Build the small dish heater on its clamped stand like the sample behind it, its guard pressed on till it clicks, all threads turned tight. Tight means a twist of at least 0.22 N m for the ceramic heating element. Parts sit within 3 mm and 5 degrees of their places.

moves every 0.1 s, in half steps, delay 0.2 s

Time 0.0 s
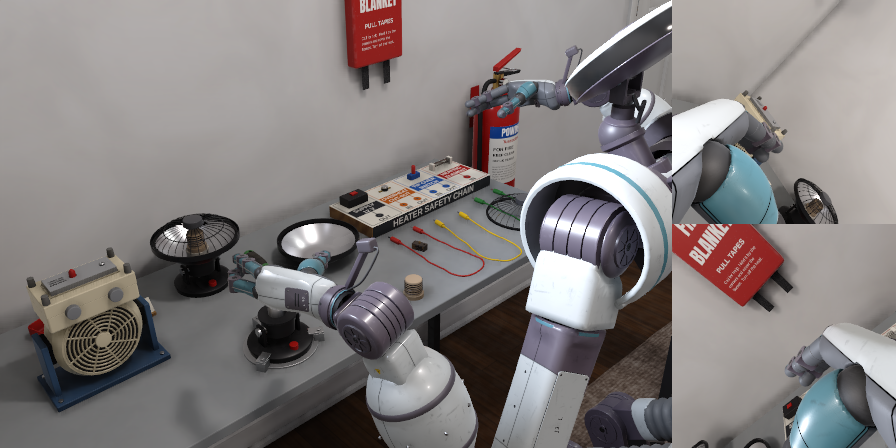C528 R586641655411525462465518592119t521486652i530630654m506630655e733697641 L469648499485520597599504514119t521513652i530370654m506370654e556742443

hold
R500496500 L500498500
R500488500e502488500 L500490500e508486481
R500478500e504476500 L500478500e513470468
R502468498e504466498 L502466498e514460466
R502460498e502458498 L502460498e511454473
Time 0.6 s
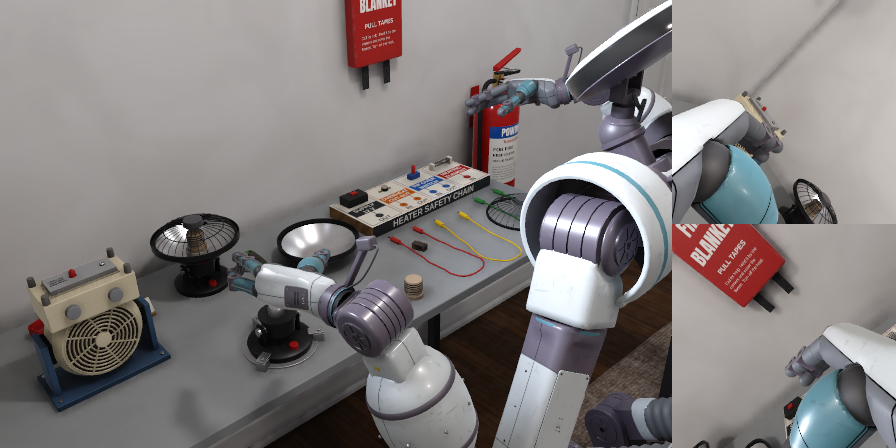C528 R586639655411525462465518592119t521486652i530630654m506630655e733696641 L469646499485520597599504514119t521513652i530370654m506370654e556741442

R500450500e500452502 L500452500e507448473
R500442502e501446506 L500444500e499442472
R500442500e501446506 L500442500e495444474
R500450500e500452502 L500448500e500450482
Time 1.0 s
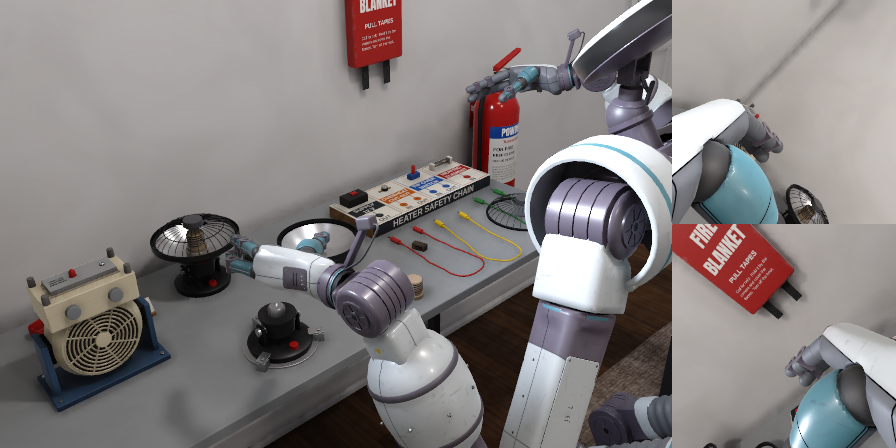C528 R586632654411525462465518592119t521486652i530630654m506630655e733687641 L470638499485520597599504514119t521513652i530370654m506370654e558731436

R500452500e500454500 L500452500502500502500e503452488
R500452500502500502500e500456500 L500454500e503454490
R500456500e502458498 L500456500e501456490
R500460500500500500500e500460498 L500460500e501458494
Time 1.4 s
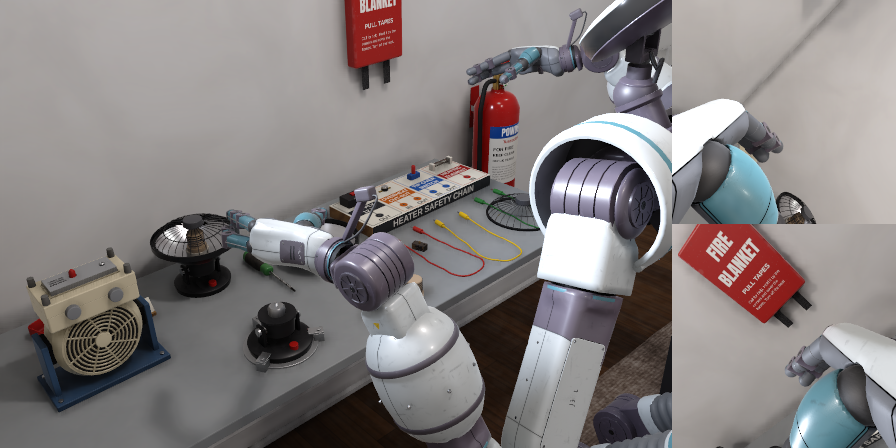C528 R586619655411525462465518592119t521486652i530630654m506630655e733677642 L470626499485519597599505514119t521513652i530370654m506370654e557720431

R500456500e498458500 L500456500e499456494
R500456500e500456498 L500456500e499456494
R500454500e500456498 L500454500e499454494
R500454500e500456498 L500454498e499454494
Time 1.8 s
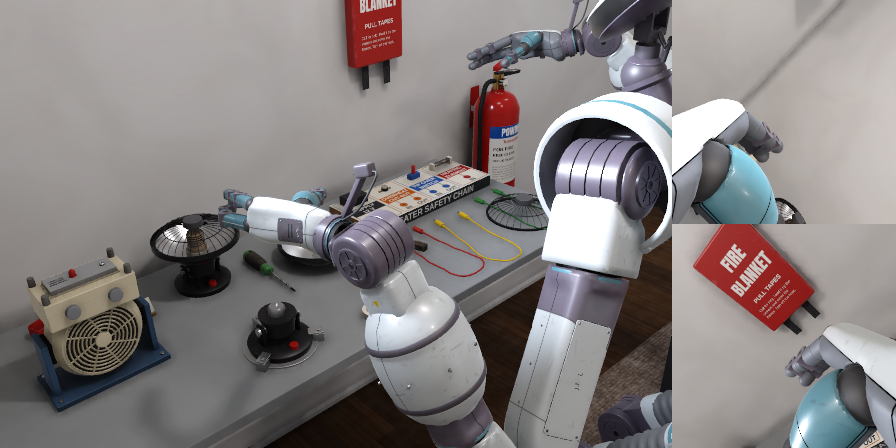C528 R586611654411525462465517592119t521486652i530630654m506630655e733668642 L470618499485519597599505514119t521513652i530370654m506370654e557711430

R500452500e500454498 L500452500e499452494
R500454500e502454496 L500454500e502454496
R502454500e501456494 L502456500e504454498
R502454500e501456494 L502456498e504454498
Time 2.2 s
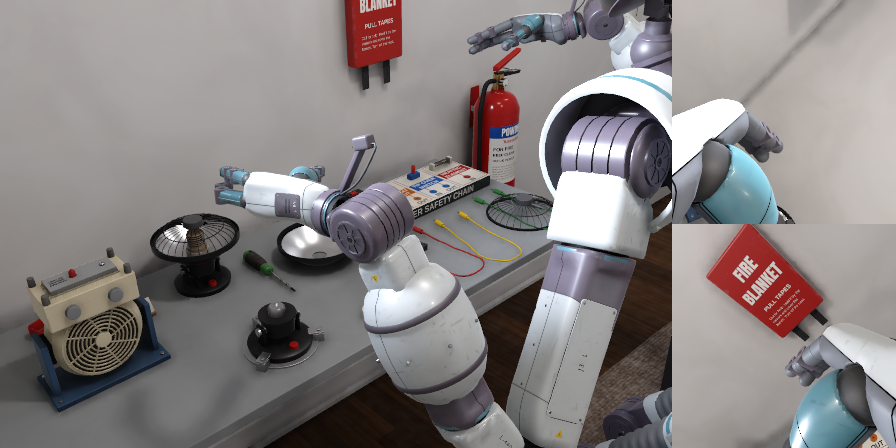C528 R586600654411524462465517592119t521486652i530630654m506630655e732658642 L470607499485519597599505514119t521513652i530370654m506370654e557701428

R500452500e501454494 L500454498e502454498
R500456500e501454492 L500454500e504454500
R500456500e501454490 L500456500e506452497
R500458500e503454488 L500458500e508452497
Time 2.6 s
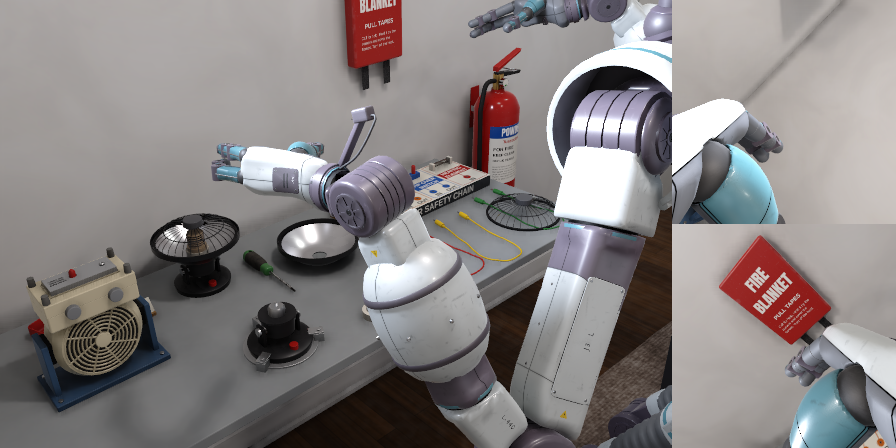C528 R586590654411524462465517592119t521486652i530630654m506630655e732649641 L470597499485519597599505514119t521513652i530370654m506370654e557691428

R500462500e502456486 L500462500e512454499
R498474500e506464479 L500474500e518460502
R498488502e504476483 L498486502e516472498
R498502502e501490492 L498496502498500498500e507484493
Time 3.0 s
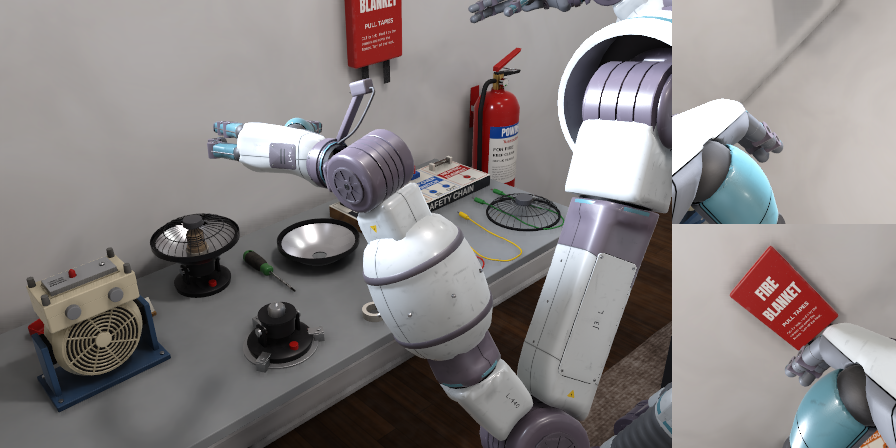C528 R586582654411524462465517592119t521486652i530630654m506630655e732640638 L470589499485519597599505514119t521513652i530370654m506370654e559682428

R498508502498500498500e500500498 L498504502e501494492
Le498498496
hold
hold
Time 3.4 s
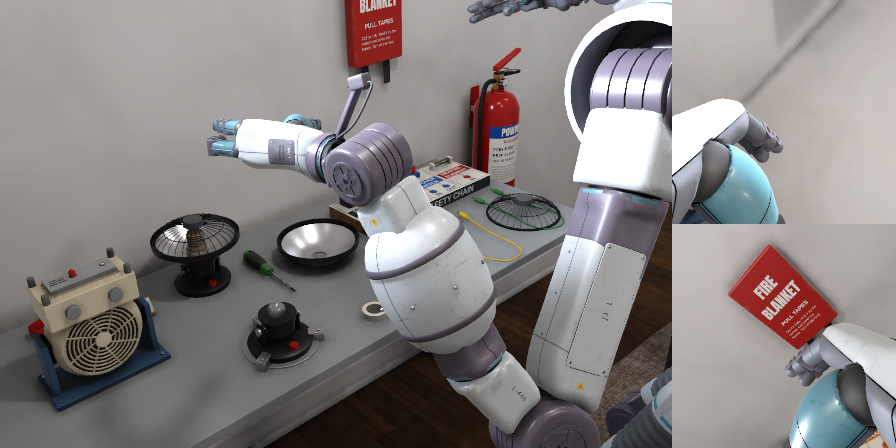C528 R586583655411525461465518592119t521486652i530630654m506630655e733637636 L469589499486520597599504514119t521513652i530370654m506370654e562678427

hold
B499501500
B498504501
B496509502
B494513504
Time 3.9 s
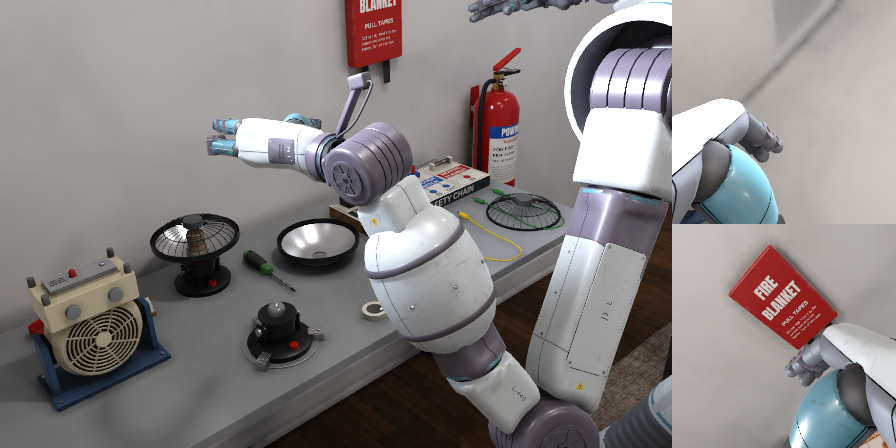C528 R586583655411525461465518592119t521486652i530630654m506630655e733637636 L469589499485520597599504514119t521513652i530370654m506370654e562678427

B492517505
B490521506
B488524507
B486527508
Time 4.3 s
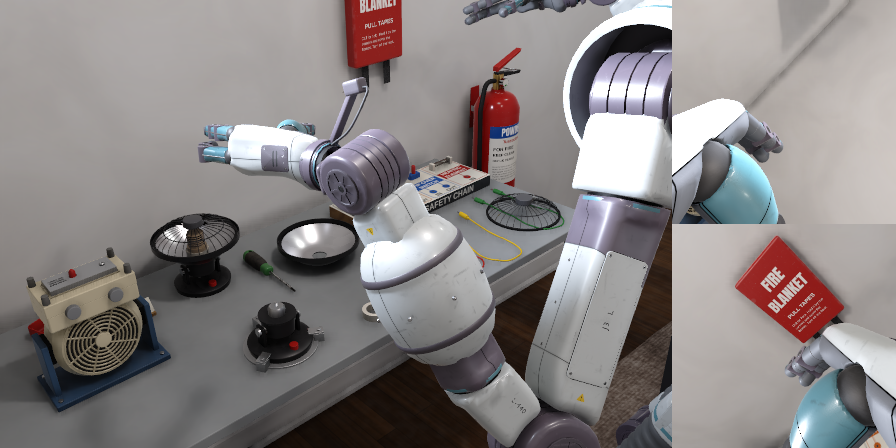C528 R582582649411525461464518592119t521486652i530630654m506630655e730637632 L467589493484520597599504515119t521513652i530370654m506370654e560678421

B484530508
B483533509
B482536510
B482537511
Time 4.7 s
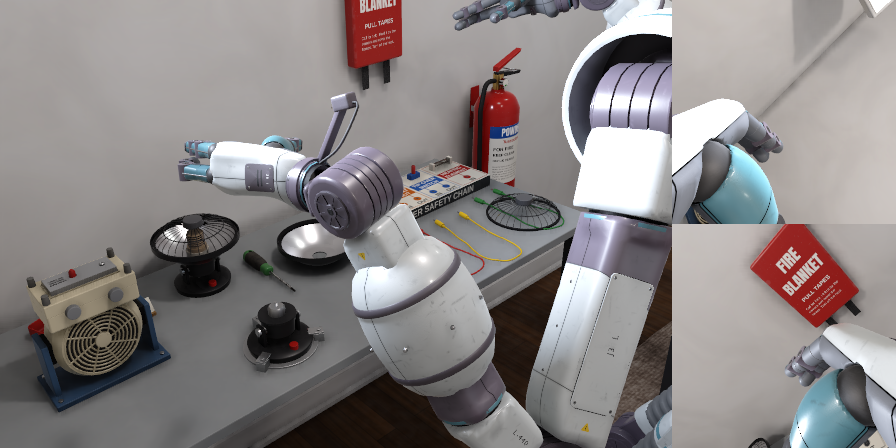C528 R575582637412525459462518591119t521486652i530630654m506630655e722637622 L463589478482520596598504517119t521513652i530370654m506370654e557678408

B481539510
B480539511
B479540511
B479540512
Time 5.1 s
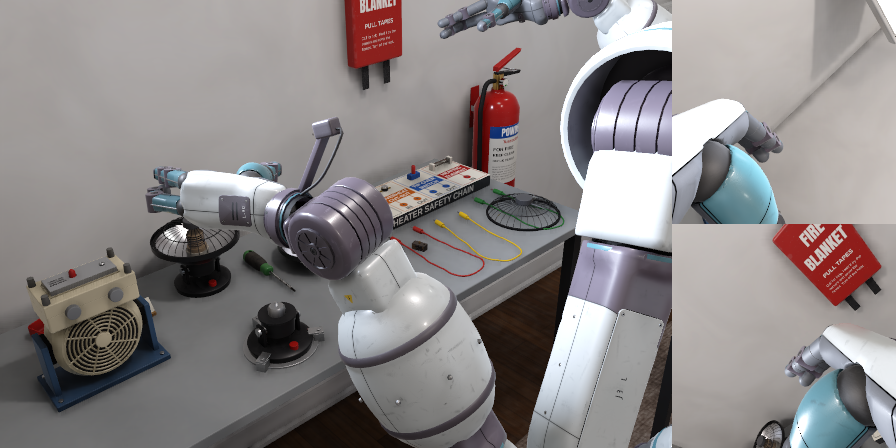C528 R564582618414525456460518590119t521486652i530630654m506630655e712637609 L457589456480520596598504520119t521513652i530370654m506370654e554678389

B480541511
B480540511
B481538510
B482536510
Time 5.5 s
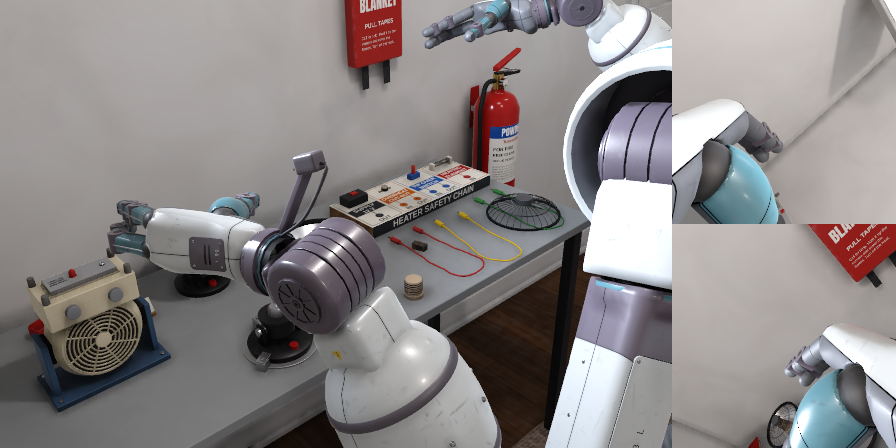C528 R554582598415525453457518588119t521486652i530630654m506630655e702637593 L452589433476520595597504523119t521513652i530370654m506370654e551678369

B483535510
B483533510
B485530509
B487527507
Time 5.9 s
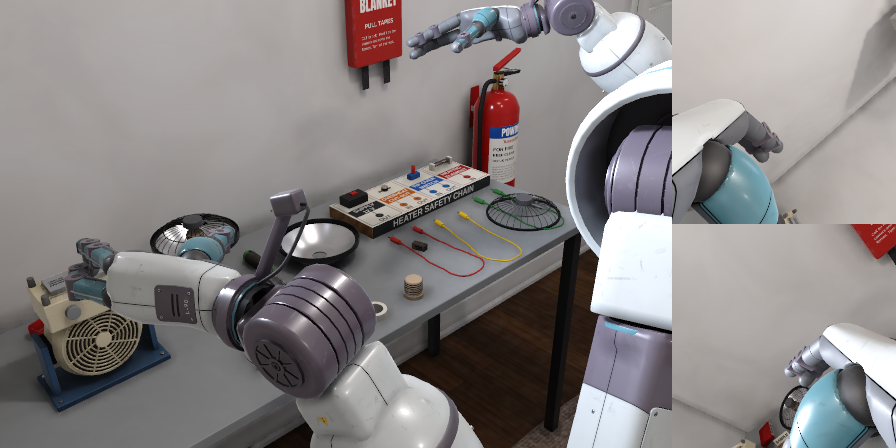C528 R544582577417525451454518587119t521486652i530630654m506630655e693637579 L448589409473520594596504526119t521513652i530370654m506370654e548678350

B488523506
B490520505
B492516505
B494512503
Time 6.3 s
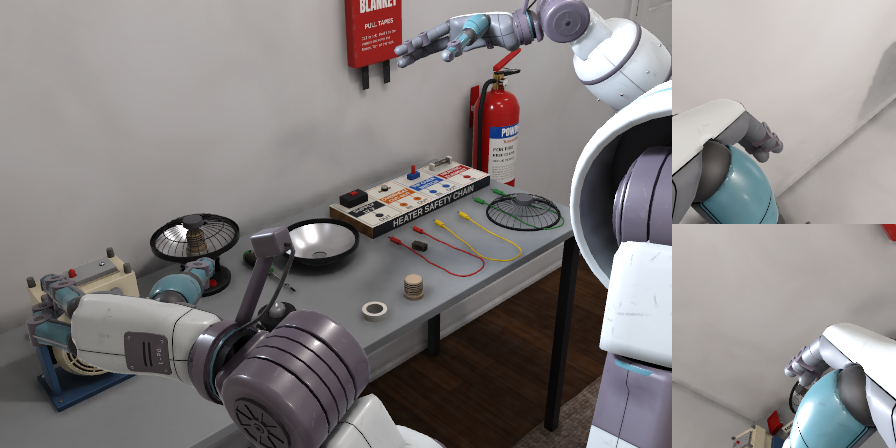C528 R537582564418525449452518586119t521486652i530630654m506630655e686637568 L445589393472520594596504528119t521513652i530370654m506370654e547678336

B496508502
hold
hold
hold
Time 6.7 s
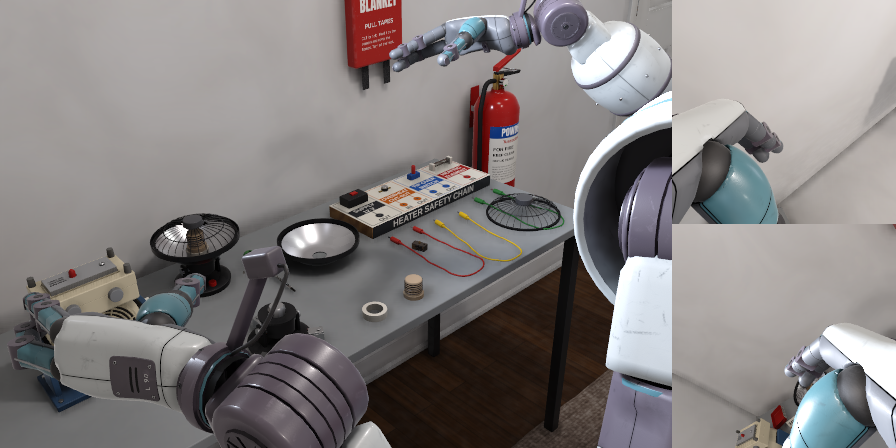C528 R535582558418525448451518586119t521486652i530630654m506630655e683637563 L444589387471520593596504529119t521513652i530370654m506370654e546678330

R495514509506502497500t500502501i500498501m500497500
R487530510513504492500t500506501i500494501m500494500
R478548515523506489500t500509501i500491501m500491500
R472562521529510487500t500510501i500490500m500489500
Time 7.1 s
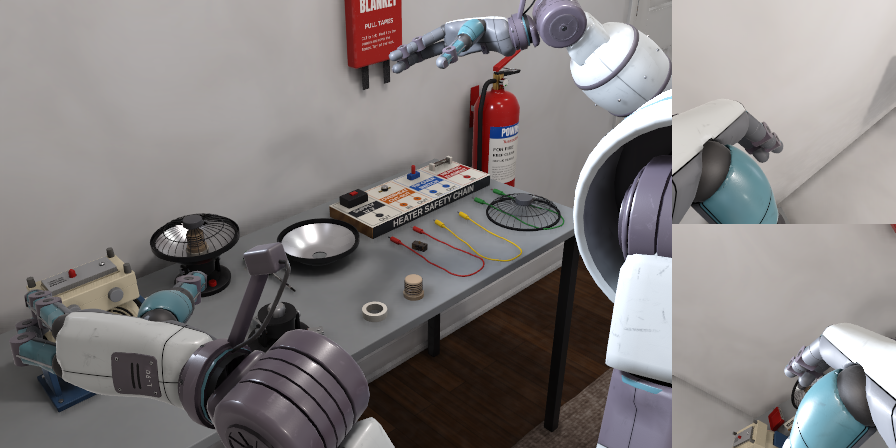C528 R535583559418526449452517586119t521487652i530629654m506630654e683637563 L444589388471520593596504529119t521513652i530370654m506370654e546678330

R469572528532510484500t500511500i500490500m500489500
R469576528534510484500t500511500i500490500m500489500
R469576528534512484500t500511500i500490500m500489500
R467576526534512482500t500510500i500489500m500489500
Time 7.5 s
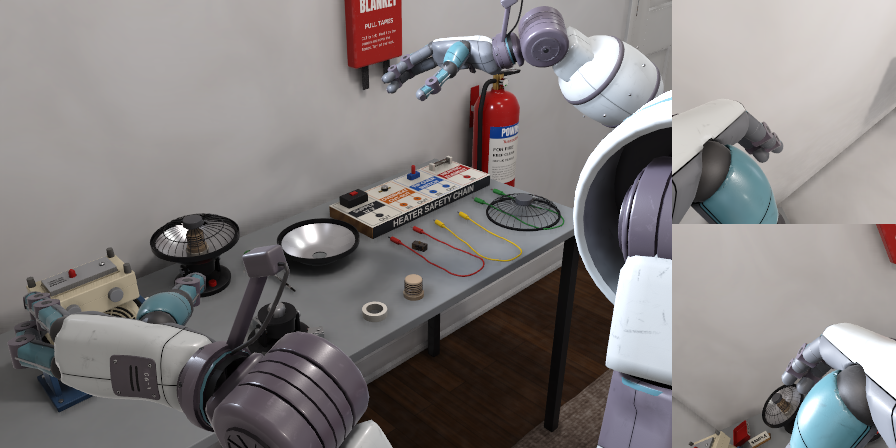C528 R529598565419544462458502591095t522501653i530615655m506616654e682637563 L444589387471520593596504529119t521513652i530370654m506370654e546678329

R466574524534512482500t500511500i500489500m500489500
R466576524534510484500t500510500i500489500m500489500
R467578526534510484500t500510500i500489500m500489500
R467578526534512482500t500509500i500489500m500489500e465528490
